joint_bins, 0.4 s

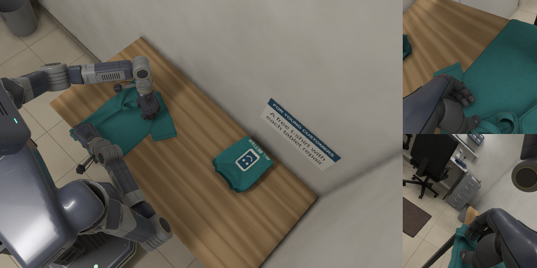R joints 47 32 -119 103 52 -31 -29, 237 130 829, 0 36 -93, 0 93 36, 23, tips 15 28 124, 21 66 125, 4 66 125, -13 66 121, -27 68 109. L joints 14 51 -61 62 62 -90 -67, 488 65 832, -1 32 -95, 26 91 31, 23, tips 15 -28 125, 21 -66 125, 4 -66 126, -13 -67 122, -28 -69 110. Torso joints 612. Base. Camera 100 -472 2163, 34 20 -92, 69 -71 10

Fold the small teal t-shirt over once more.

132 131 133 147 105 90 153 62 128 128 128 128 128 128 128 128 128 128 128 128 128 128 128 135 123 136 136 139 128 117 61 128 128 128 128 128 128 128 128 128 128 128 128 128 128 128 128 128 128 128
